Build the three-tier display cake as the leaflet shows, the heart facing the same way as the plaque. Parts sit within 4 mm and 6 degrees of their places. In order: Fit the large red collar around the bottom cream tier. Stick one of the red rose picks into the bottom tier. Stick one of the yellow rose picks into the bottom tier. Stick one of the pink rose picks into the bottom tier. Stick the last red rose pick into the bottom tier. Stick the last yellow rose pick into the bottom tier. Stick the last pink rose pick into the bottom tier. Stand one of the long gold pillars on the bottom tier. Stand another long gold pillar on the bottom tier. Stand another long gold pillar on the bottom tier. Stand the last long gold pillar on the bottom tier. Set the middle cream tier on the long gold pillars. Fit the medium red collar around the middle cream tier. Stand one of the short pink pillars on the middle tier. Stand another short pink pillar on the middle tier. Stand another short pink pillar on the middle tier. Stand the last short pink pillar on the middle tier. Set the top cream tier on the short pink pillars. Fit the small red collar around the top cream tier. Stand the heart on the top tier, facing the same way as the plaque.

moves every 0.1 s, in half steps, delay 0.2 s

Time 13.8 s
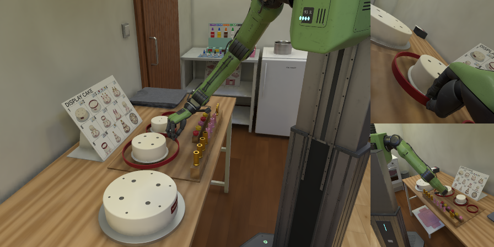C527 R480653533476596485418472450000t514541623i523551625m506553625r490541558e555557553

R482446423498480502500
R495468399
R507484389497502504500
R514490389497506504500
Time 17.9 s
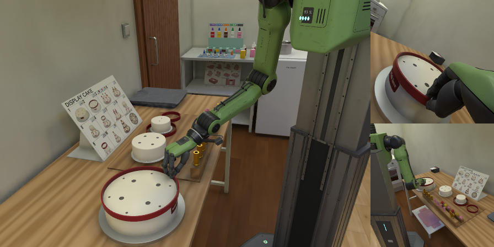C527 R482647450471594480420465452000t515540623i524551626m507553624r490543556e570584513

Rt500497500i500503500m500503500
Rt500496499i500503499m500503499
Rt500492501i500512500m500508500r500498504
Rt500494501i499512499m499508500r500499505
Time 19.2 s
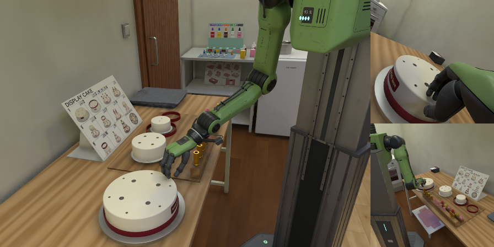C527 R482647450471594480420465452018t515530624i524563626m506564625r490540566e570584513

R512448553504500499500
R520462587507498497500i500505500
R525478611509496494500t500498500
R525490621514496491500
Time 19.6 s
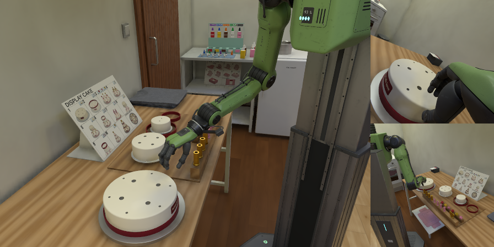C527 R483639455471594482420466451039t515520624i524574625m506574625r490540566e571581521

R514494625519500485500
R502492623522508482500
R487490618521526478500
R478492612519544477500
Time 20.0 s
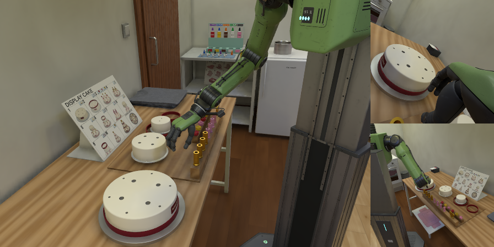C527 R488635481478597491419476447043t515518624i524575625m506575625r490540566e566566546

R482496602516558481500
R493500597513564484500
R507504591511568488500
R518506587510568492500
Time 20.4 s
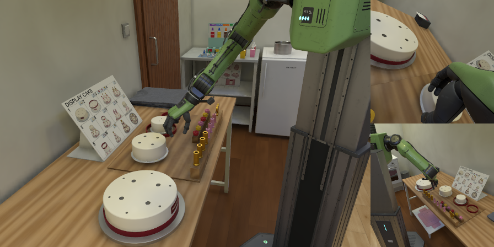C527 R486634506494600507405497470043t515518624i524575625m506575625r490540566e554550559

R529510583509568496500
R540514579507568497500
R550516575506568501500
R557520572506566503500
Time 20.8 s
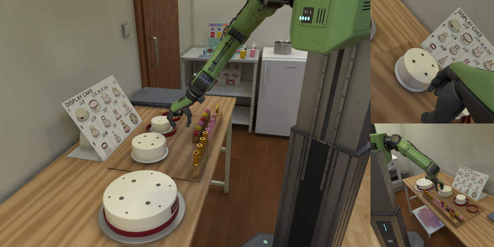C527 R490635525506599514402503519043t515518624i524575625m506575625r490540566e553546561

R556530560506560503500
R548540548504550501500
R529544528502538500500
R511540514500528500500
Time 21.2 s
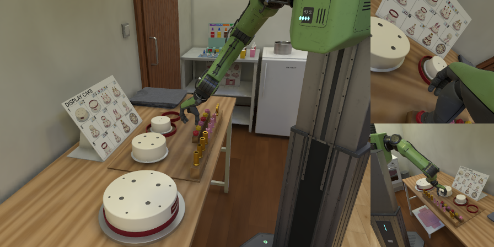C527 R501640540511599513422501562043t515518624i524575625m506575625r490540566e558548561

R503526505500516500500
hold
hold
hold
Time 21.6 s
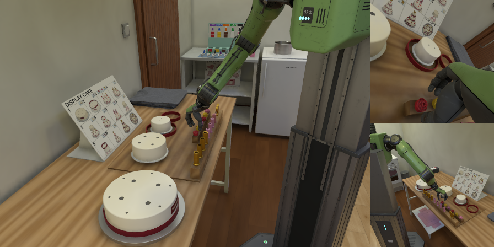C527 R505648544513599511437500578043t515518624i524575625m506575625r490540566e562556556

hold
R500512500500508500500t500505500i500496500m500496500
R500524502502516500500i500495500
R500528502502518500500t500505500i500495500m500495500
R500528502500518500500t500504500i500495500m500496500
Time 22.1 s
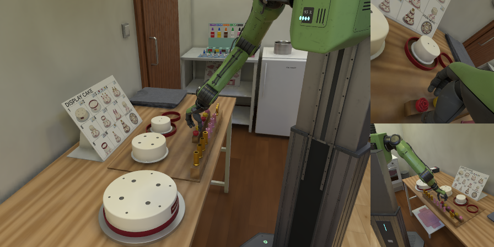C527 R505650544514598510440500580039t515520624i524573625m506574625r490540566e563557555

R500526500500516500500t500504500i500495500m500496500
R500520500500512500500t500504500i500495500m500496500
R500510500500508500500t500504500i500495500m500496500
Rt500504500i500495500m500496500
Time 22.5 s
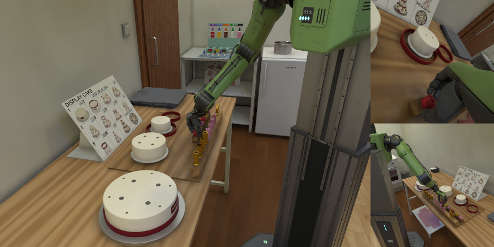C527 R505656544515598509451500587028t515525624i524567625m506568625r490540566e562563549

Rt500499500i500499500m500496500
Rm500495500
Rt500502500i500498500m501500500
Rt501510498i499495499m500499499r500500499
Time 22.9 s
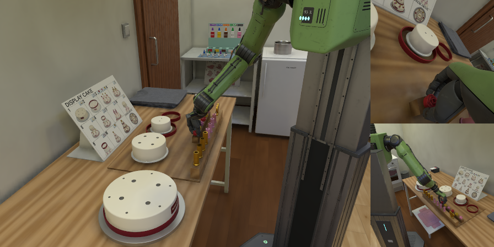C527 R505656545515598509453500588023t515526625i524564626m506564625r490540566e562564547

Rt501512497i499494498m500498498r500500497
Rt501512497i499493498m499496498
Rr500500497
Rr500500497
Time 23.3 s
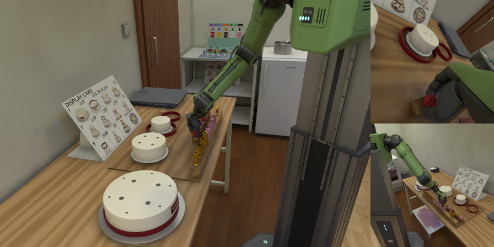C527 R505656545515598509453500588021t515528624i524564626m506564625r490540564e562564547

hold
Rr500501497
hold
R500494500500496500500r500501497
R498470498500482500500
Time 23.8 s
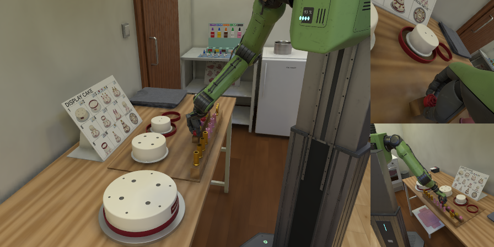C527 R505656545515598509453500588021t515528624i524563626m506564625r490541560e562564547

R495442493500466500500
R481428470500454498500r500501498
R464428444498446498500t501512497m500495498
R446442420497440495500i499492497r500501499
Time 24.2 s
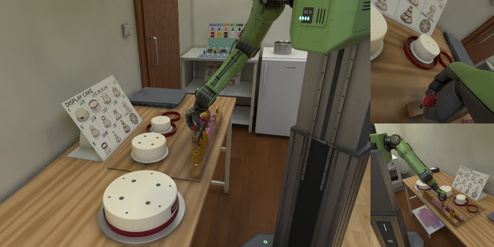C527 R504648544514598511439500579021t515528624i524563626m506564625r490542557e562559553

R439460407497436495500t502513496
R440470401494434497500t502514496i498491497m500495498
R449476398496434499500t502515496m500494498
R458482394498434500500
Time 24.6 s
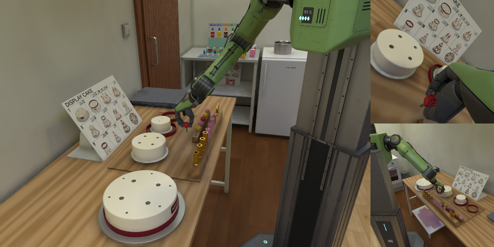C527 R493637526511598515410503544020t515528624i524563625m506563625r490543556e557553557

R465486387500436502500t502515496
R470490382499440504500
R473496377499446506500
R471500376499456506500
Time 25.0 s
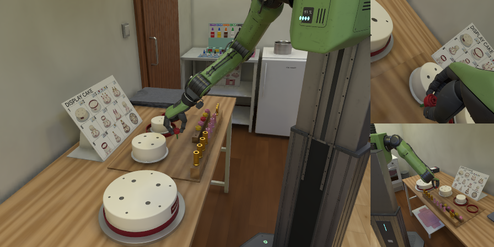C527 R484633503503598517400504498020t515528624i524563625m506563625r490543556e555561550

R469500378499464504500
R465498379500470502500
R460494380500474502500
R456490381500474502500
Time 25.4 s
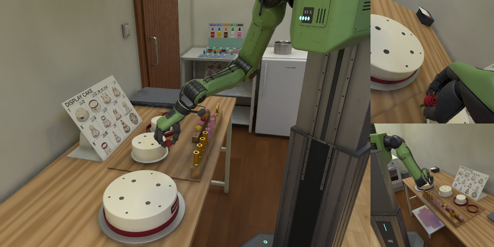C527 R477633477495599516405500468020t515528624i524563625m506563625r490543556e556576531

R456488383500476500500
R454488381500476500500
R454488383500476500500
R454488383500478500500
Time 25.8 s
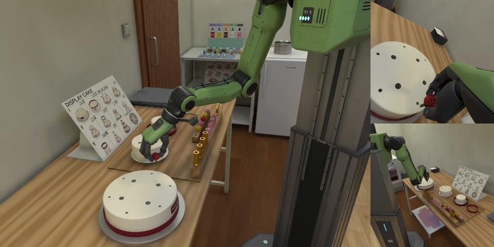C527 R467631452491598515413500451020t515528624i524563625m506563625r490543556e550584506

R454488383500478500500
R456488383500478502500
R461494388500478502500
R470510402500482502500
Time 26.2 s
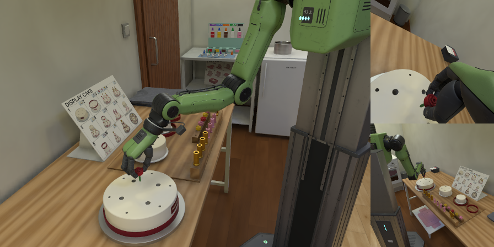C527 R456628427489598514423501437020t515528624i524563625m506563625r490543556e540582483

R479528422500486500500
R490540455500492500500
R498540481500496502500
R501528496
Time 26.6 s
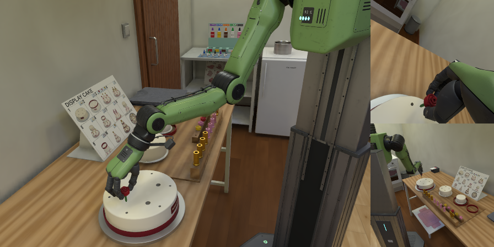C527 R450632408488598513431501427020t515528624i524563625m506563625r490543556e530575465

hold
hold
hold
R502502498498502500500
R502508500
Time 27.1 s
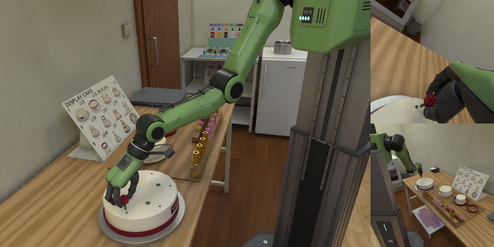C527 R450636407487598512432500426020t515528624i524563625m506563625r490543556e528573463

R502510500498504500500
R502510500496504499500
R502512500
R502512500498502500500
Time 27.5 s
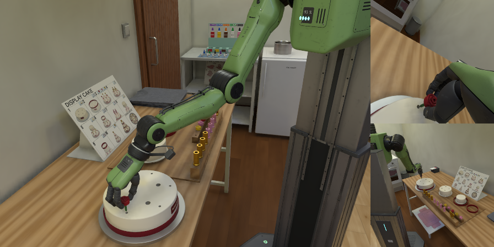C527 R450638407487599511431499428020t515528624i524563625m506563625r490543556e528573463

R500510500
R500510500
R500512500
R500512500
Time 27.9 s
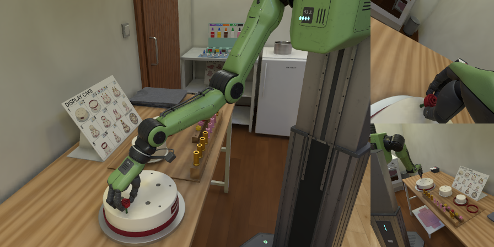C527 R450640407488599509430498429020t515528624i524563625m506563625r490543556e528573463

R500510498
R500510498
R500510500
R500510500
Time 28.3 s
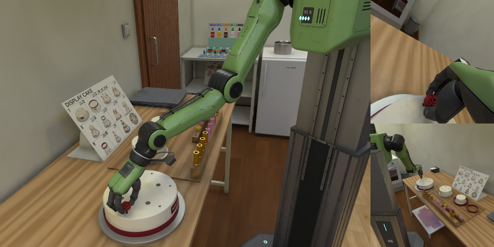C527 R450643407488599509430498429020t515528624i524563625m506563625r490543556e528572462

R500512500
R502512500
R502508500
R500504500
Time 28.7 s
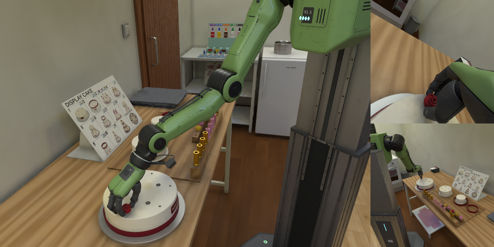C527 R450645407488599509430498429020t515528624i524563625m506563625r490543556e527571461

R500502500
hold
hold
Rt501508498i499495499m500497499
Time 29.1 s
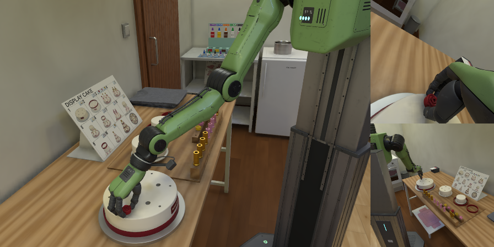C527 R451646407488599509430498429020t515528624i524563625m506563625r490543556e526571461

R500500500t500501500i500500501m500499500
R500498500t500498500i500501500m500501500
Rt500497500i500502500m500503500
R500498500t500497500i500504499m500504500
R500492500t500493500i500510500m500509500r500499502
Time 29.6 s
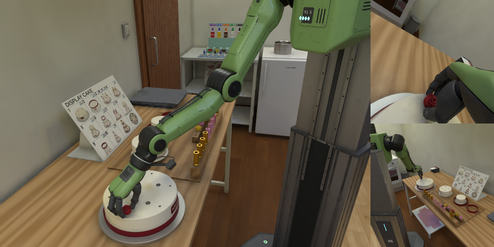C527 R451646407488599509430498429023t514526624i524565626m506564625r490543556e526571461

R500470500t500493500i500510500m500509500r500499505
R501448506500502500500r500499505
R509436536500508500500r500499506
R519440571498516498500t501499500r500499505
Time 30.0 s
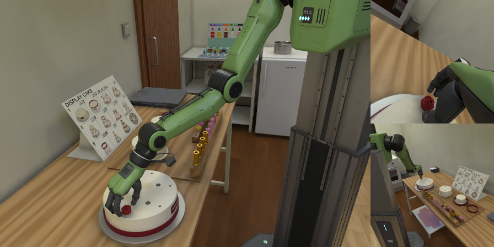C527 R451642407488599509430498429040t514519624i524575626m506574625r490542559e527572462

R533464600498522498500r500499504
R542488620498526498500
R546504627498528498500
R547506625498528498500r500500501
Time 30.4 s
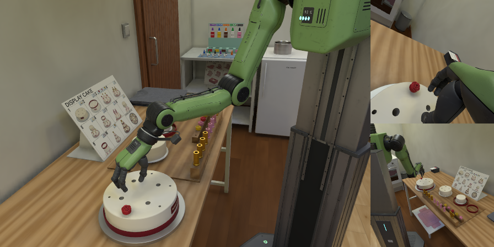C527 R456632423490599510421498438043t515518624i524576626m506575625r490540565e536580475

R549508626498530498500
R549506626496530497500
R549506626496532497500
R547506625496532497500
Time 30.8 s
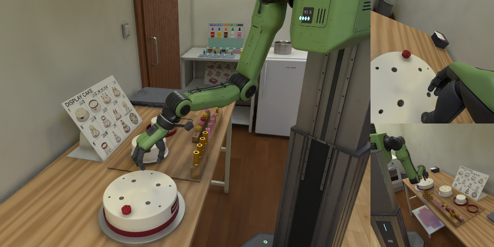C527 R466633450493599510410498456043t515518624i524576626m506575625r490540566e548584498

R545506625496534497500
R545504625496536497500
R542500627495538495500
R538498628495542495500
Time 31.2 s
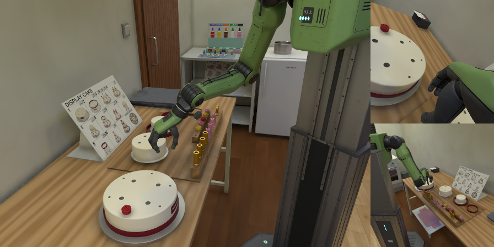C527 R476634476497600507402499479043t515518624i524576626m506575625r490540566e556579525

R534500627495548495500
R534502629495554495500
R538506628496560497500
R543510625498564500500
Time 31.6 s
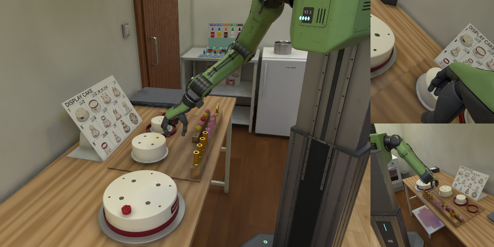C527 R485634504502600504401502512043t515518624i524576626m506575625r490540566e557562549

R550512622500564502500
R556514619499560504500
R560514618499554504500
R560518612501548504500
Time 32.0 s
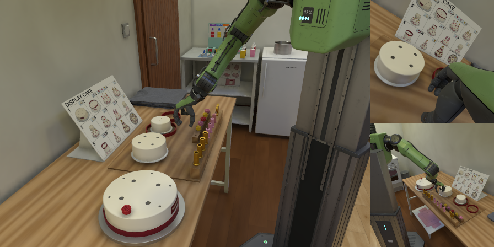C527 R495636530503600500416502554043t515518624i524576626m506575625r490540566e555546561

R553528596502540502500
R544540576502534502500
R530546547500526500500
R514542521500518500500
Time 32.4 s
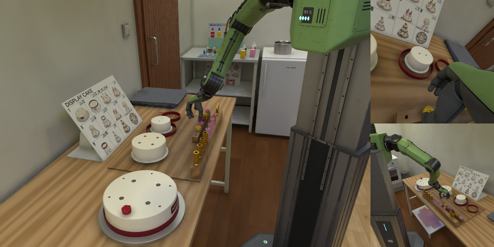C527 R506641553500600500438500578043t515518624i524576626m506575625r490540566e557537566

R503526507500510500500
R500510500
hold
hold
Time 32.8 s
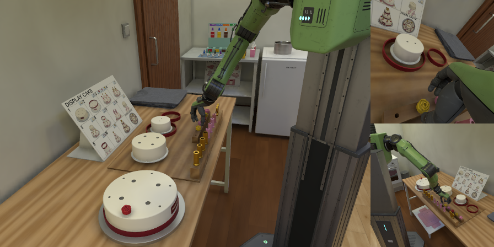C527 R509648558500600500448500585043t515518624i524576626m506575625r490540566e563544563

R500516502500508500500t500504500i500495499m500496500
R498534502502514500500i500494499
R500540498500516500500t500504500i500495500m500496500
R500532498500514500500t500504500i500496500m500496500
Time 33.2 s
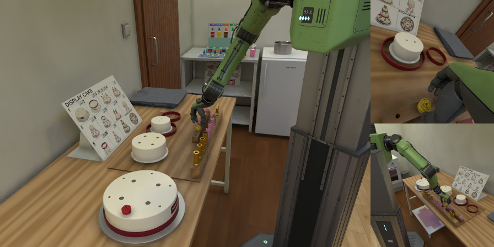C527 R509651558500600500451500587039t515520624i524573625m506573625r490540566e563546562

R500518500i500496500m500496500
Rt500503500i500495500m500496500
Rt500504500i500496500m500496500
Ri500496500m500496500
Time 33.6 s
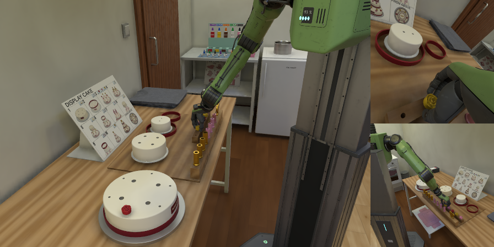C527 R509657558500600500458500591029t515524624i524568625m506568625r490540566e565554557

Rt500504500i500496500m500496500
Rt500499500i500501500m500496500
Ri500501500m500495500
Rt500505499i500497499m500499499
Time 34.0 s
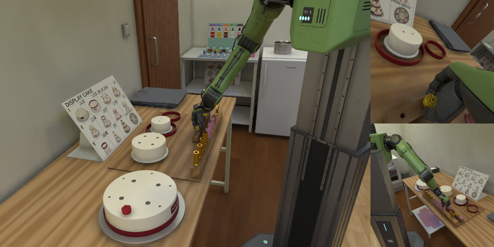C527 R509656558500600500458500591023t515526624i524564626m506564625r490540566e565554557

Rt501512498i499494499m500498499r500500497
hold
Rt500508498i499496499m500497499r500500497
Rt500509498i499495499m500496498r500500497
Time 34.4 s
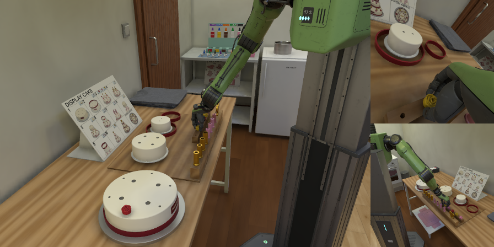C527 R509656558500600500458500591021t516527624i524564625m506563625r490540565e565554557

Rt500510497i499494498
R500494500m500495498r500500497
R498468500502488500500t501511497i499494498r500501497
R495440493502476500500
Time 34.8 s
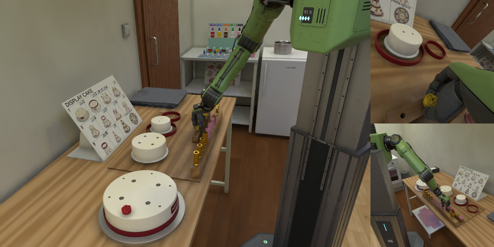C527 R509656558500600500458500591021t515528624i524564625m506563625r490541561e565554557

R480428468500466500500t501512497r500501497
R461430437498462500500i499493498m500494498
R444446410500462500500t501514496r500501498
R438462392500462498500t501515496i499492498
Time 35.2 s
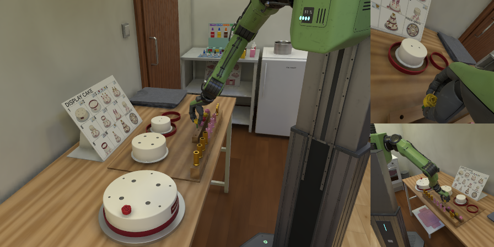C527 R506644553500600500441500581021t515528624i524564625m506563625r490542558e561543564

R433472385500464500500m500494497r500501499
R433476385498464500500
R433476385498464500500
R433476385498464500500
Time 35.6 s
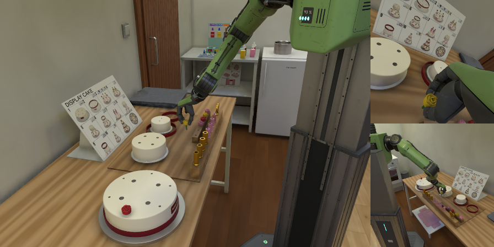C527 R493636531501600500422500562020t515528624i524563625m506563625r490543556e555545562

R433478385500466502500
R435478385500466500500
R435478383500468500500
R435478383500468502500
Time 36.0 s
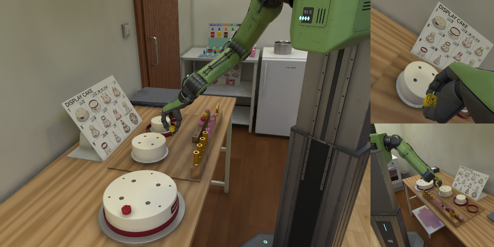C527 R478631506500600500408500540020t515528624i524563625m506563625r490543556e553561549

R435478385500468502500
R433478385500468502500
R433478385500470500500
R433480385500470500500
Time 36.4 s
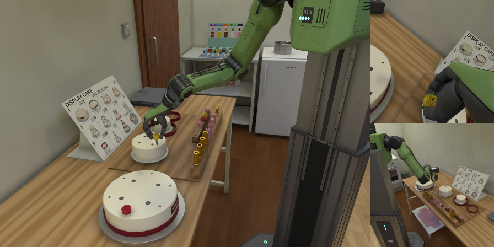C527 R464627481500600500402500517020t515528624i524563625m506563625r490543556e546575529

R435480385500470502500
R435478385500472502500
R436478388500472502500
R438478388500472500500
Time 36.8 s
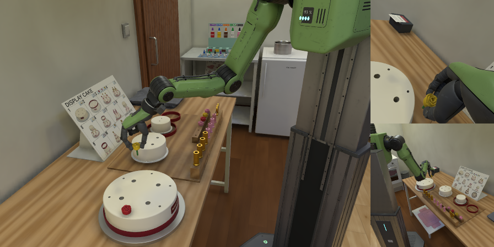C527 R450622456500600500400500495020t515528624i524563625m506563625r490543556e535579504

R447482398500476500500
R455482410500480502500
R467486430500484502500
R475488450500488502500
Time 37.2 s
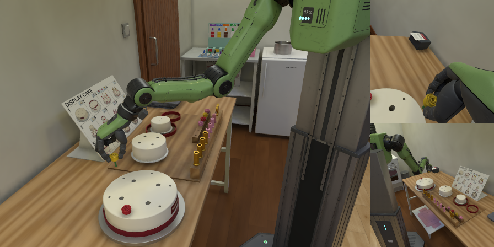C527 R437618434501600500403501476020t515528624i524563625m506563625r490543556e523574482

R487494475
hold
hold
R502500500
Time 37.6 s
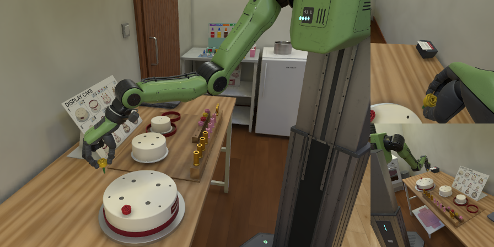C527 R432616425500600500405500469020t515528624i524563625m506563625r490543556e518569472

hold
R500510498e500510500
R500526498e500524500
R500540500e500538500
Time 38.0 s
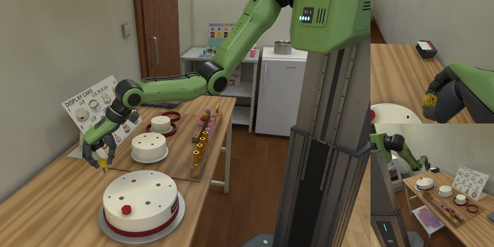C527 R432616425500600500405500469020t515528624i524563625m506563625r490543556e518569472

R500550500e500544500
R500554500e500544500
R500548498e500542500
R500540498e500542500
